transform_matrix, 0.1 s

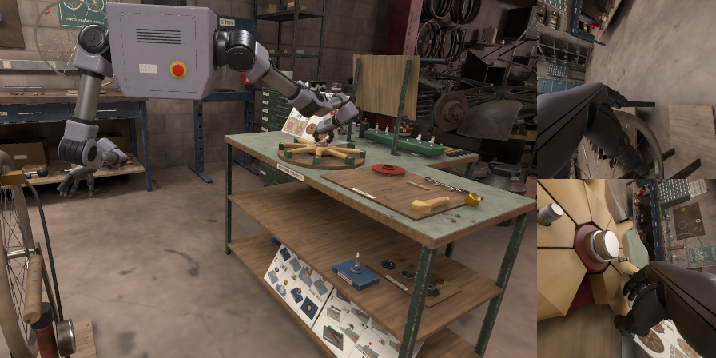R 550 -617 855, 58 -14 -81, 23 97 0, 35, tips 15 22 124, 23 71 126, 5 72 125, -11 40 64, -27 38 58. L 189 446 668, -52 1 -85, -22 -97 12, 96, tips 15 12 123, 26 -105 124, 5 -106 125, -16 -106 122, -40 -102 103. Base. Camera -1126 -298 1232, 94 -3 -33, -1 -100 4
right matrix: -0.784 0.233 0.575 0.550 0.187 0.972 -0.139 -0.617 -0.592 -0.001 -0.806 0.855; gripper: 0.035; thumb: 0.015 0.022 0.124; index: 0.023 0.071 0.126; middle: 0.005 0.072 0.125; ring: -0.011 0.040 0.064; little: -0.027 0.038 0.058
left matrix: 0.823 -0.220 -0.524 0.189 -0.252 -0.968 0.011 0.446 -0.509 0.123 -0.852 0.668; gripper: 0.096; thumb: 0.015 0.012 0.123; index: 0.026 -0.105 0.124; middle: 0.005 -0.106 0.125; ring: -0.016 -0.106 0.122; little: -0.040 -0.102 0.103
base: 0.000 0.000 0.000

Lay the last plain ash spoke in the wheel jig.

right matrix: -0.784 0.233 0.575 0.550 0.190 0.972 -0.135 -0.618 -0.591 0.004 -0.807 0.885; thumb: 0.015 0.021 0.124; index: 0.023 0.072 0.126; ring: -0.011 0.040 0.066
left matrix: 0.823 -0.220 -0.524 0.188 -0.252 -0.968 0.011 0.445 -0.510 0.124 -0.852 0.667
